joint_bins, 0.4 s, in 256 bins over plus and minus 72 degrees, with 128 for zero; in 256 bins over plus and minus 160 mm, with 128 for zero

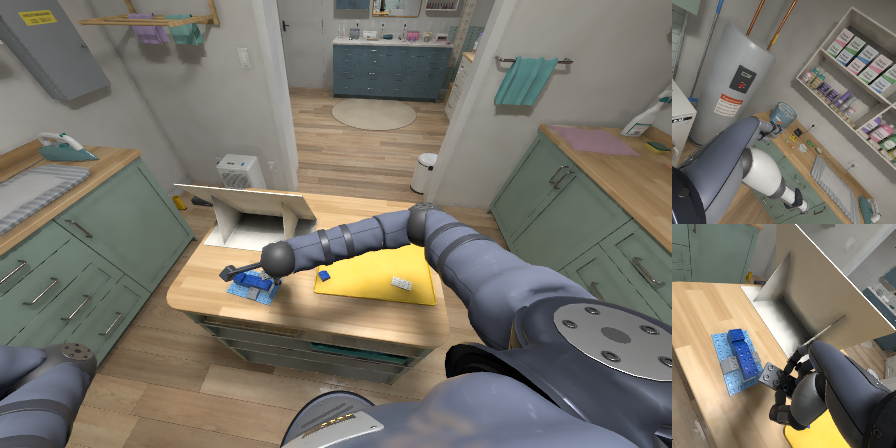R joints 63 22 -89 106 27 -83 90, 500 2 136, -1 6 -100, 100 -2 -1, 16, tips 18 25 107, 18 67 108, 6 45 63, -10 42 56, -22 42 51. L joints 53 16 32 133 -31 -102 64, 414 561 569, 89 35 -29, 38 -93 4, 96, tips 15 12 123, 21 -106 124, 4 -106 125, -13 -107 122, -28 -104 102. Torso joints 864. Base. Head -23 47. Camera 123 -30 705, 63 -26 -74, -38 -92 0

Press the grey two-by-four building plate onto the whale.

132 123 127 114 138 153 99 2 128 128 128 128 128 128 128 128 128 128 128 128 128 128 128 128 128 128 128 128 128 128 255 128 128 128 128 128 128 128 128 128 128 128 128 128 128 128 128 128 128 128 128 128
